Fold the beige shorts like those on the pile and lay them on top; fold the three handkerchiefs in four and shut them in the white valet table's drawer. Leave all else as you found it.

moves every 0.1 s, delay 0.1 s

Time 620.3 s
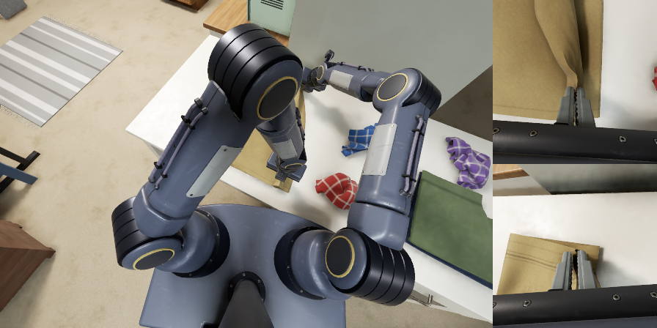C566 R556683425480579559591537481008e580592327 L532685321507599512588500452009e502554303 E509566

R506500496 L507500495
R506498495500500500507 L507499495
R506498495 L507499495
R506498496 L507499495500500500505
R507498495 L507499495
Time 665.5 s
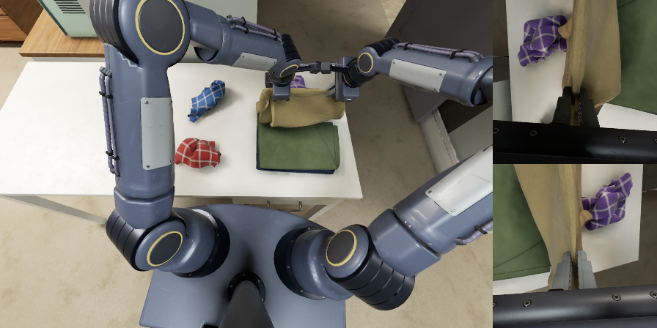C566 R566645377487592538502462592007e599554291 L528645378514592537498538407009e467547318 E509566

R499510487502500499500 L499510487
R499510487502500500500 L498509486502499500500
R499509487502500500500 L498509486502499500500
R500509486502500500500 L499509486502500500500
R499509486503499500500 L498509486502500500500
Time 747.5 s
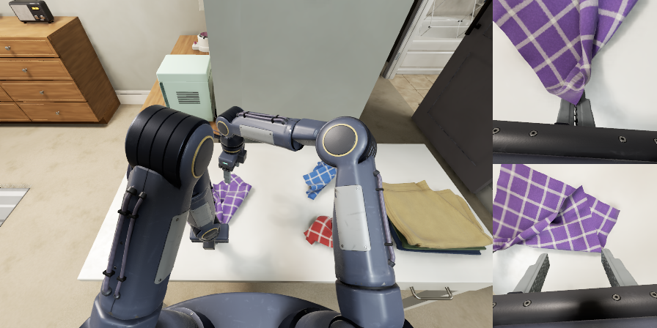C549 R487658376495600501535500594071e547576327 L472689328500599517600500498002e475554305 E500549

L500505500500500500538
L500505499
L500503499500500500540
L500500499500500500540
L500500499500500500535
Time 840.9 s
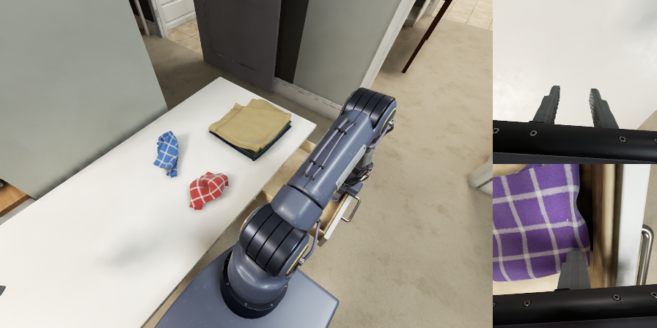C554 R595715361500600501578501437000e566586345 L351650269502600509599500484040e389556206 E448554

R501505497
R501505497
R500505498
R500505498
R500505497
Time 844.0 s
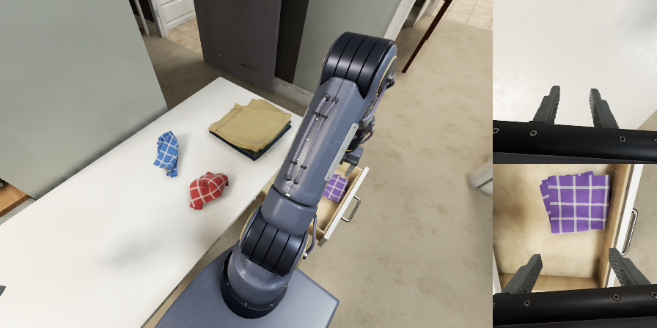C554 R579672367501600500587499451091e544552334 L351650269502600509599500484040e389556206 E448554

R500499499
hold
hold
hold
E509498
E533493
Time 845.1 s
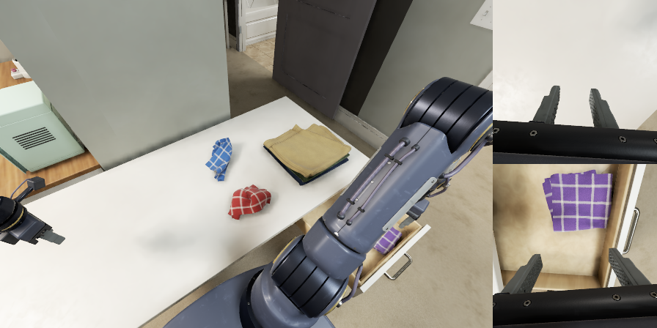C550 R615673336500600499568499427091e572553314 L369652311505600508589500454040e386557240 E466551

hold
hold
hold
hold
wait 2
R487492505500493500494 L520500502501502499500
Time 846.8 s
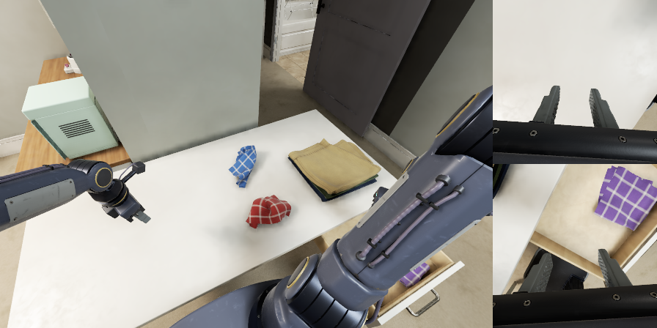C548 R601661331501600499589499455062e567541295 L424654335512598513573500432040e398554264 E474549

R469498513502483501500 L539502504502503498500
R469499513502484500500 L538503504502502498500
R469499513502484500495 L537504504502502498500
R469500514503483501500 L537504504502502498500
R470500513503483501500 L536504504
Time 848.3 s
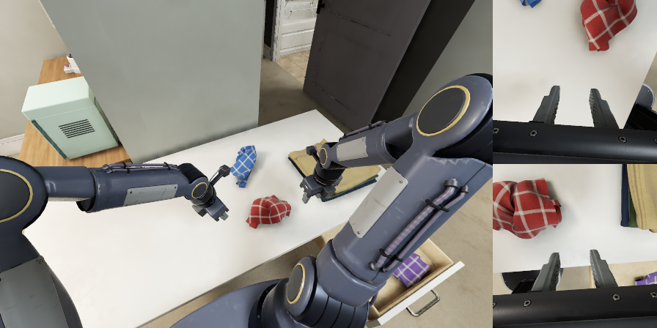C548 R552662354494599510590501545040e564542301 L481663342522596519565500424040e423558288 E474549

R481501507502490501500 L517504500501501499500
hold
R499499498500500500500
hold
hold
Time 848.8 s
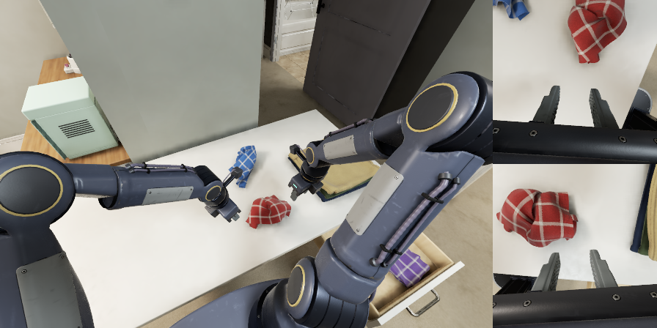C548 R544663357492599511582500558040e563543304 L488665342523595519565500424040e428559290 E474549

R497505498499501499497
R494510497498501498500
R492512497497501498500
R492512497497501498500
R493513497497501498494e499509517
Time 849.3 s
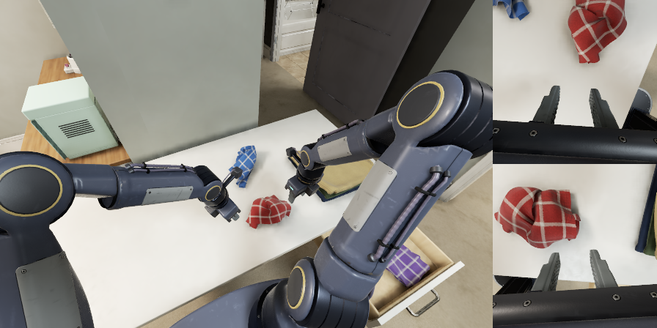C548 R542666357494599509582500557039e562545309 L488665342523595520565500424040e428559290 E474549

R494513497497501498494
R495513496497501498500
R495513496497501498497
R496513497497501498500
R497513498497501498500
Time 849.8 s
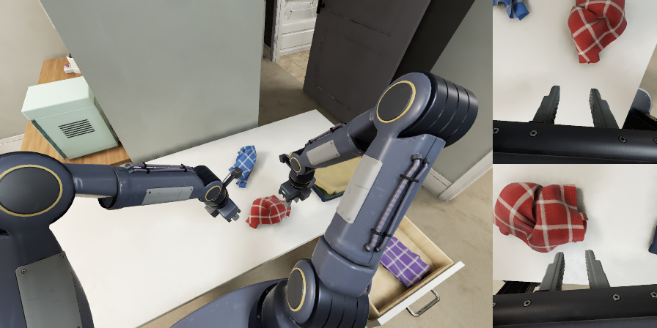C548 R539674356498600503583500555028e561549317 L488665342523595520565500424040e428559290 E474549

R498513498
R498514498
R498514498
R498514498
R499513498
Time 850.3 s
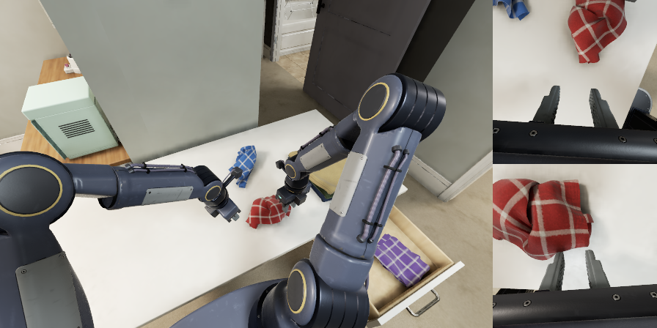C548 R538682355500600500584500554028e558554325 L488665342523595520565500424040e428559290 E474549

R500513498
R500514496
R501513495
R502512493
R502511493
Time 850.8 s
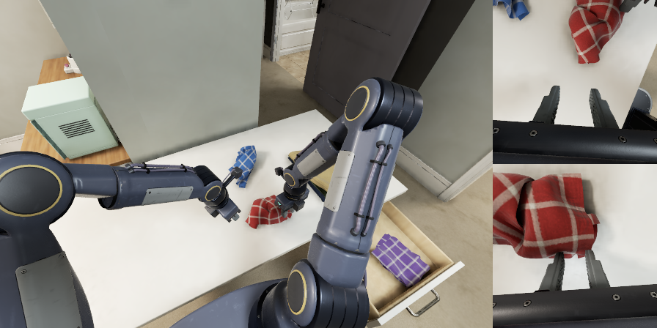C548 R538689354500600500584500554028e556558330 L488665342523595519565500424040e428559290 E474549

R502507494
hold
R500500499
hold
hold
R500501498
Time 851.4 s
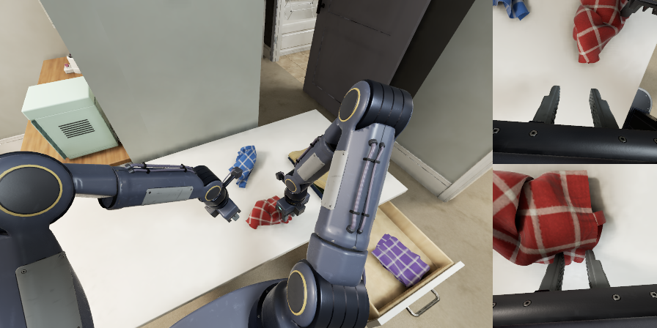C548 R539693353500600500584500554028e555560332 L488665342523595519565500424040e428559290 E474549

R500503498
R499504498
R499503499
R500503499
R500504499
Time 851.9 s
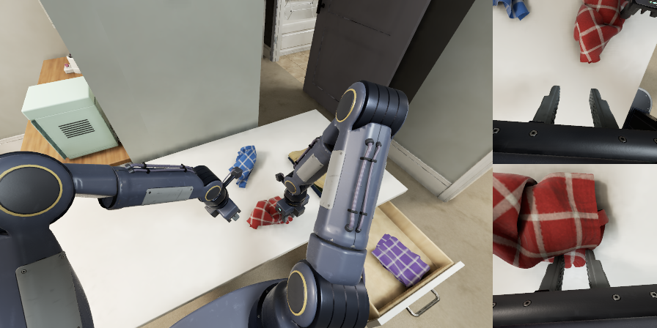C548 R539694352500600500584500554028e554561334 L488665342523595519565500424040e428559290 E474549

R500499499
hold
hold
hold
hold
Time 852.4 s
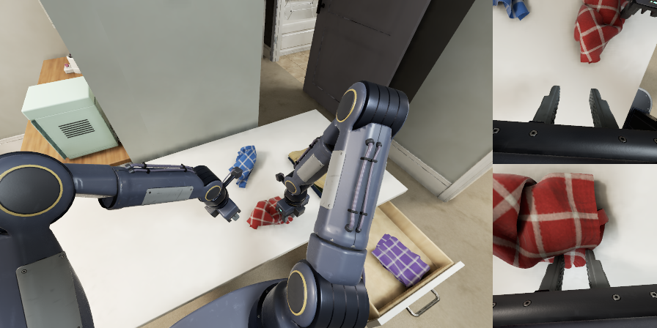C548 R539694352500600500584500554028e554561334 L488665342523595519565500424040e429559290 E474549

hold
hold
R499500499
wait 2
R500501499
hold
R500500498500500500494
hold
R500501498500500500490
R500501497
R500500497500500499490
R501500498500500499494
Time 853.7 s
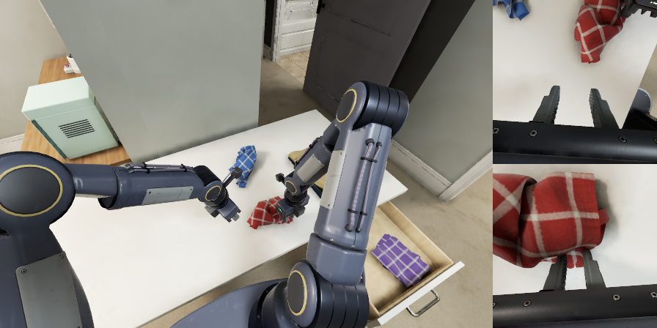C548 R539694352499600500584501554018e555561334 L488665342523595519565500424040e429559291 E474549

R501501497500500500491
R502501496500500500494
hold
R501500498500500500495
hold
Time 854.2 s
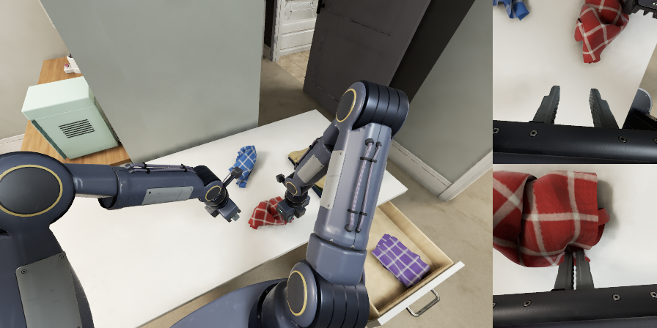C548 R539694351500600500584501555003e554561333 L488665342523595520565500424040e429559291 E474549

hold
R500501498
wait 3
R502493497
R503486496
R504481496501500499500
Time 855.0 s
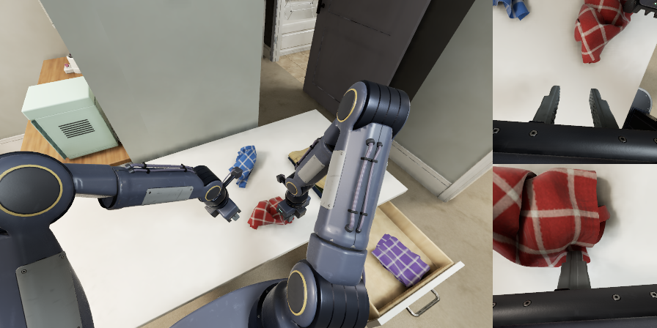C548 R540694351500600499584501555000e555560332 L488665342523595519565500424040e429559290 E474549

R504481496
R505481496500499500500
R506482495
R506483495500499500500
R506483495500498500500
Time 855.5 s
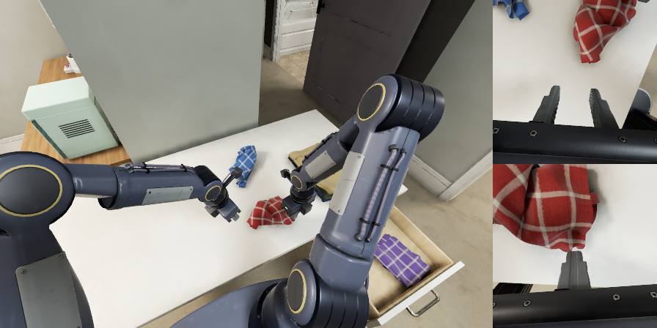C548 R542684349500600500583500555000e559553323 L488665342523595519565500424040e428559290 E474549

R507483495500498500500
R508483495500498500500
R509483495
R509483496500498500500
R509483496
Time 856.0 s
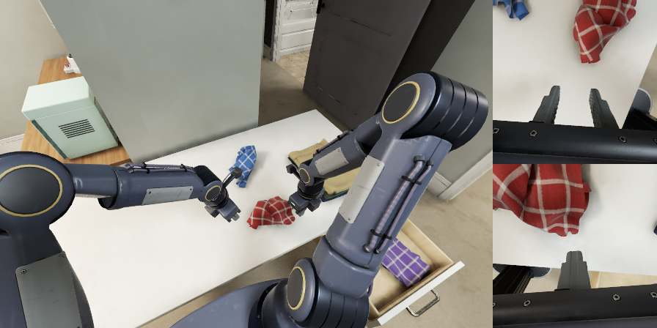C548 R547675347500600500582500558000e563547313 L488665342523595519565500424040e428559290 E474549

R510484496500498499500
R511484495
R510485496500499500500
R507490497
hold
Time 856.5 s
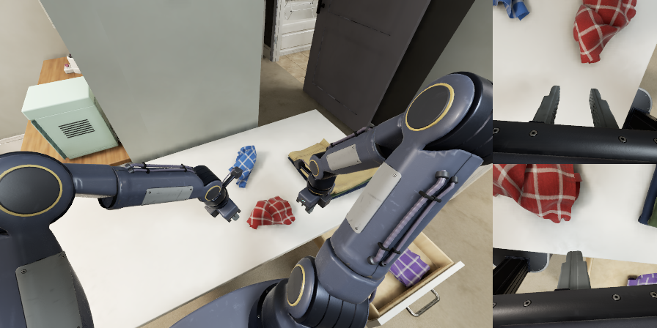C548 R552667345500600500580500560000e564543304 L488665342523595519565500424040e428559291 E474549

hold
hold
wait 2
R499499498
R499500498
hold
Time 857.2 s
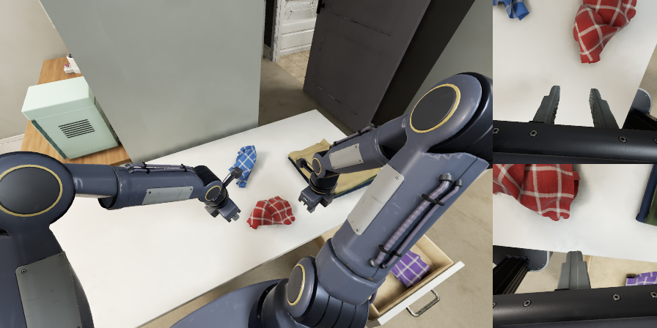C548 R553666345500600500580500560000e564542303 L488665342523595519565500424040e428559291 E474549

hold
hold
R495504500500502500510
R491510502500504500517
R489513503501506500500
R490512503501506500525
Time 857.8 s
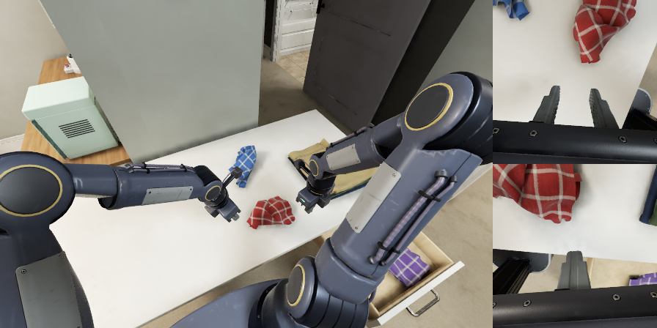C548 R551669346500600500582500558000e564544306 L488665342523595520565500424040e428559291 E474549

R490512502500506500500
R491513502500506500517
R492514502500506500500
R492514502500506500507
R492513502501505500500
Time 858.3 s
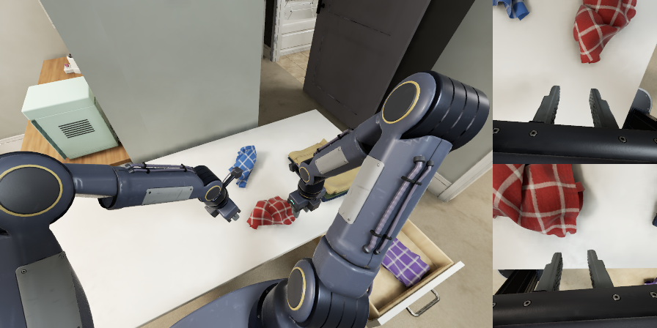C548 R546676347500600500588500548033e562548315 L488665342523595520565500424040e428559290 E474549

R493513502501504500500
R494514502
R494515502500501500500
R495515502
R495515502
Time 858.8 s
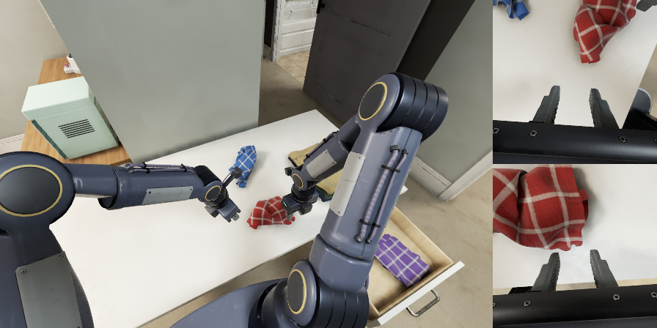C548 R543683349500600500590500543040e558553324 L488665342523595520565500424040e428559290 E474549

R497515500
R499515499
R500509499
hold
hold
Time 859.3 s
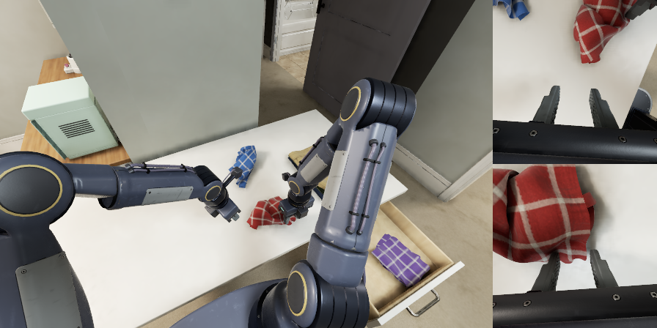C548 R541692350500600500590500543040e554558331 L488665342523595519565500424040e428559290 E474549

hold
R499501499
R499504499
R499505499
R500504498
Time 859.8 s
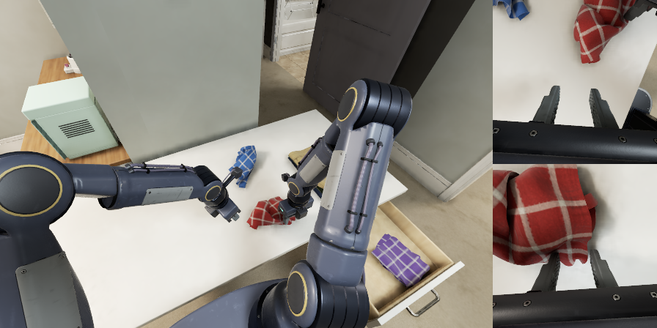C548 R541693350500600500590500543040e554559332 L488665342523595519565500424040e428559290 E474549

R500504498
R500504499
R500499499
hold
hold
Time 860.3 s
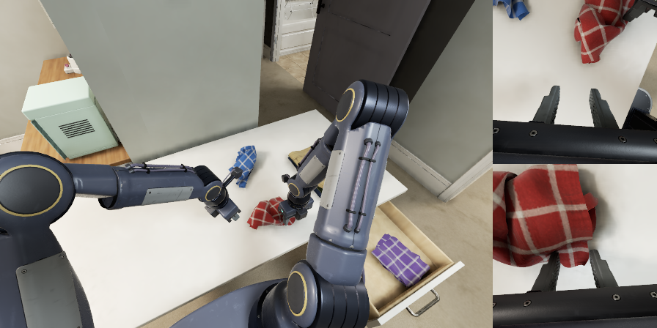C548 R541694350500600500590500543041e554560333 L488665342523595519565500424040e428559291 E474549

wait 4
R499500499
R499501499
hold
R500501499
hold
R500501499500500500494
hold
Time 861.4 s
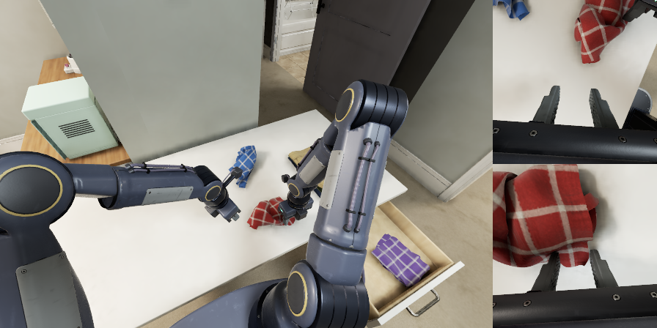C548 R541694350500600500590500543040e553560333 L488665342523595520565500424040e428559291 E474549

hold
hold
hold
hold
R500502499501500499495
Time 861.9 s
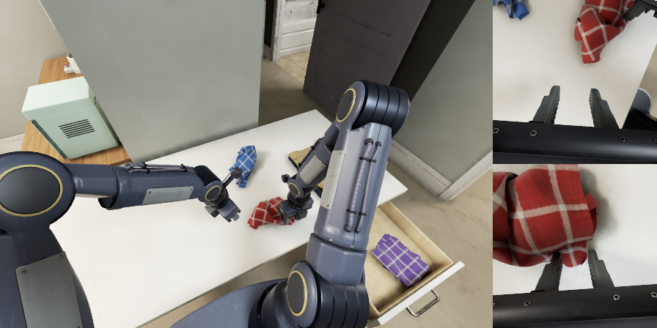C548 R541694350500600500590500543034e554560333 L488665342523595519565500424040e429559291 E474549

hold
R501501499500500500495
hold
R501501499500500499495
hold
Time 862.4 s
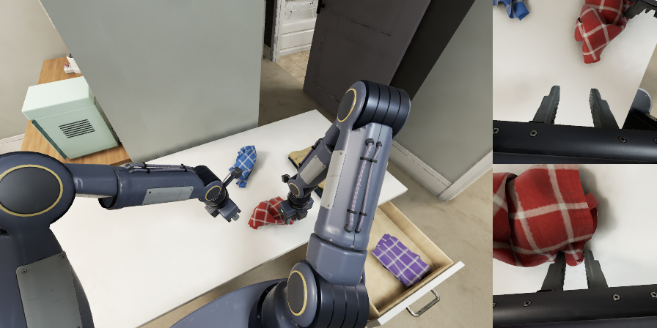C548 R541694350499600500590501543020e554560333 L488665342523595519565500424040e428559291 E474549

R500501499500500499495
hold
R501501499500500500493
R501501499501500500493
R501502499501500500495
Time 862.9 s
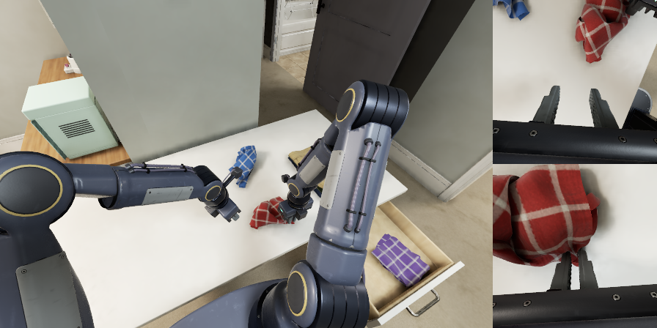C548 R541694350500600500590500543010e554560333 L488665342523595520565500424040e429559291 E474549

R500501499500500499495
R500501499500500499495
R500502499500500500500
hold
R500501499
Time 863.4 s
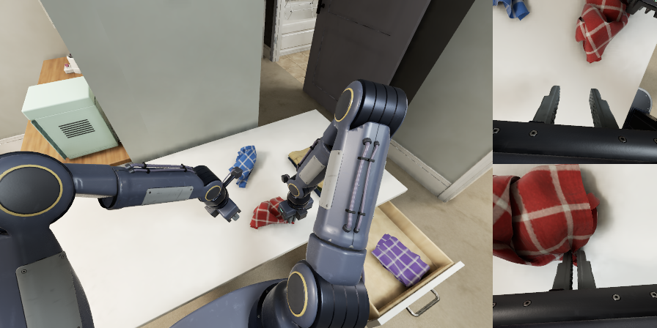C548 R541694350500600500590500543006e553560333 L488665342523595520565500424040e429559291 E474549

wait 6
R500501499
hold
R500501499500500500490
hold
R500502499
hold
hold
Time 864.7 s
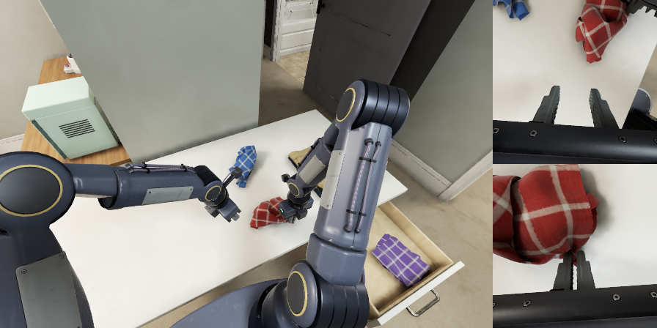C548 R541694350500600500590500543005e554560333 L488665342523595520565500424040e429559291 E474549

hold
hold
R500496496
R502490495
R504486494
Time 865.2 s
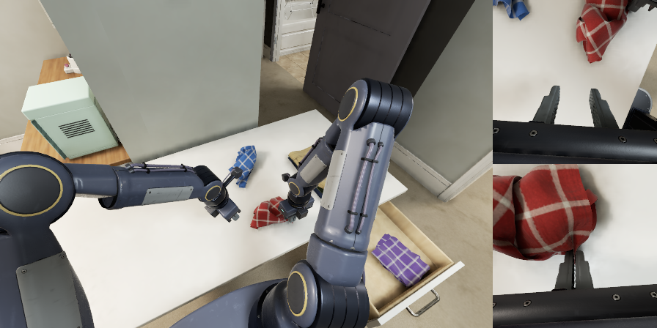C548 R541693350500600500590500543002e554559332 L488665342523595519565500424040e429559291 E474549

R504484494499501500500
R504483494499500500500
R504483495500498500500
R505483495500497500500
R505484495500497500500
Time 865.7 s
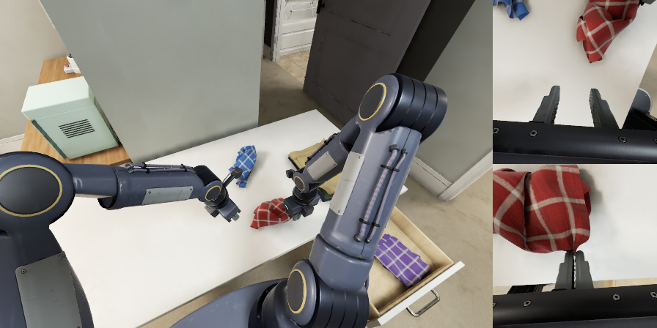C548 R544685347500600500590500544002e559553323 L488665342523595519565500424040e428559290 E474549

R506484495500496500500
R507484495500496500500
R507484495500497500500
R507485495500497500500
R507485495500497500500
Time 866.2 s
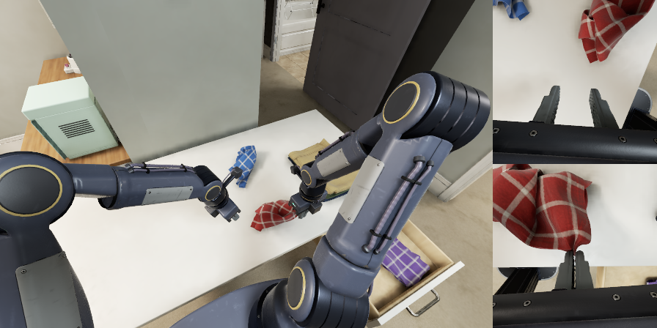C548 R547676345500600500587500549002e562548314 L488665342523595519565500424040e428559290 E474549

R508485495500497500500
R508485495500497500500
R508486495500497500500
R505491497
R502496498500499500500
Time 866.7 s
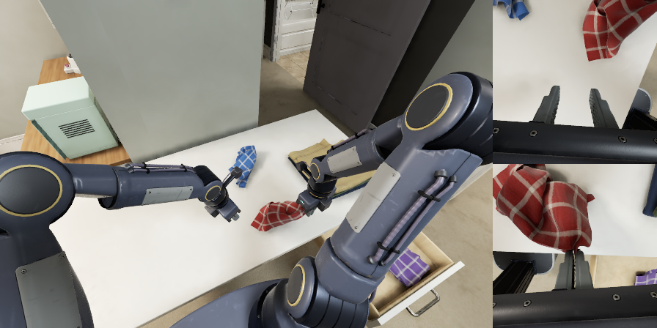C548 R552669343500600500584501554002e564543305 L488665342523595519565500424040e428559291 E474549

R500499499
hold
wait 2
L501500499
L507502498499498501500
L513506497498496502500
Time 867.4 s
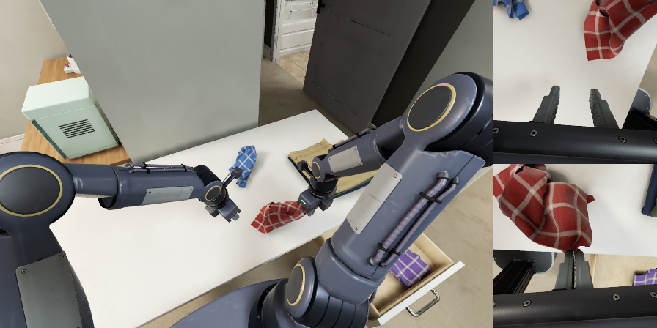C548 R552668343500600499584501554002e564543304 L488665342523595519565500424040e429559291 E474549

L516508497497495503500
L516508497497495503497
L515508497497495503500
L514509498498496502500
L513510498498496502500
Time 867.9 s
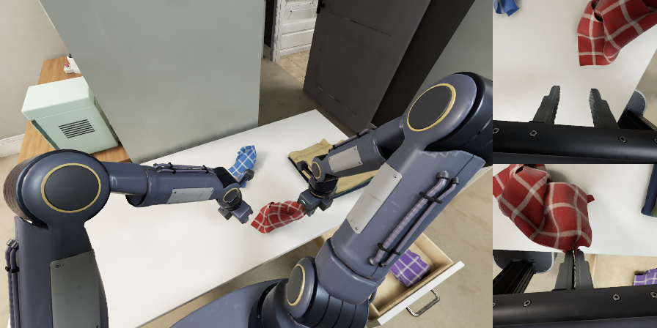C548 R552668343500600499584501554002e564543304 L496669341517597516571499429037e439561294 E474549

L512511498497495503500
L512511499497495503500
L511511499497496503500
L510511500497496503497
L508512501498495503500
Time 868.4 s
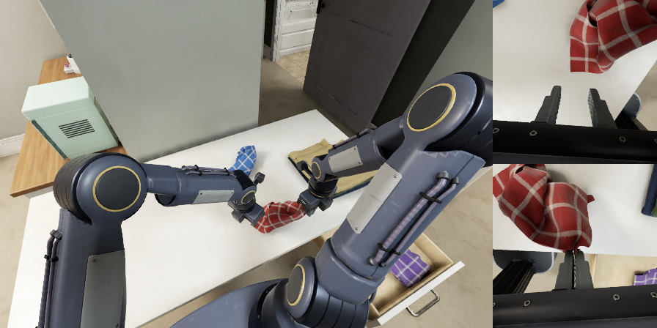C548 R552668343500600499584501554002e564543304 L503675341511599512576499435037e450566297 E474549

L507512501498495502500
L506512501498496502500
L506513502
L507514503
L505515503500500500500
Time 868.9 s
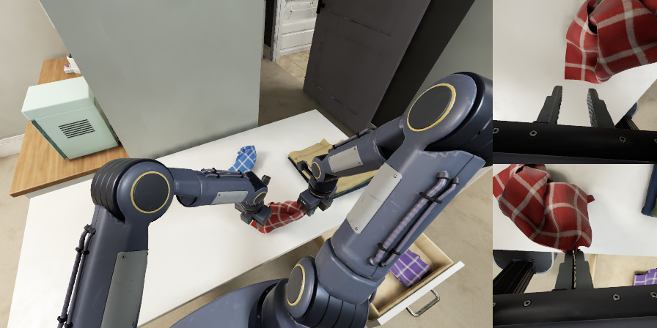C548 R552668343500600499584501554002e564543304 L507682342506599509581500441034e457572300 E474549

L504516503
L502517501
L501515499
L500509499
hold
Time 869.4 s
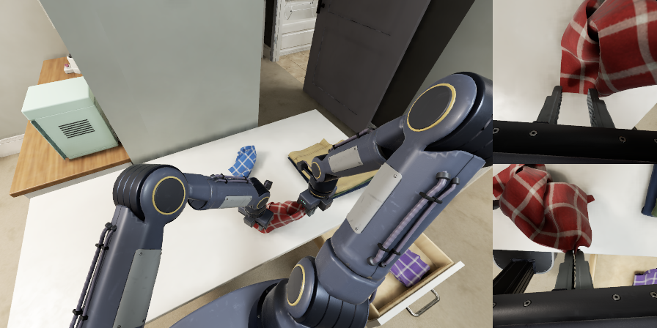C548 R552668343500600499584501554002e564543304 L509690344506599508581500441034e460578303 E474549

hold
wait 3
L499501498
L499503498
L499504499500499500500
L500504499
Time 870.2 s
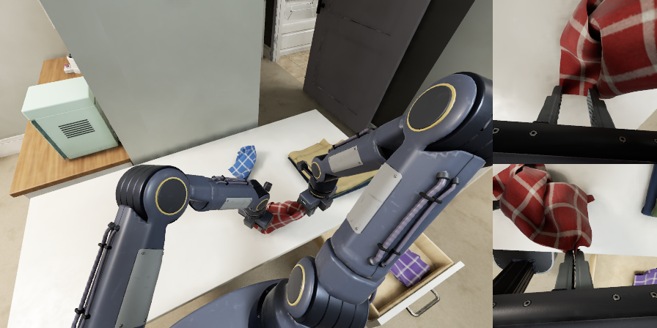C548 R552668343500600499584501554002e564543304 L508692344506599509581500441034e461579304 E474549

L500504499
L500504499
L499504499
L499499499
hold
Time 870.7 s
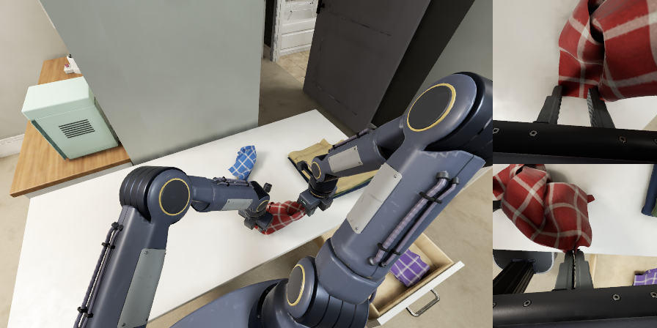C548 R552668343500600499584501554002e564543304 L509694344506599509581500442034e461581304 E474549

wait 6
L499501499
L499502499
L499503498
hold
L499502499
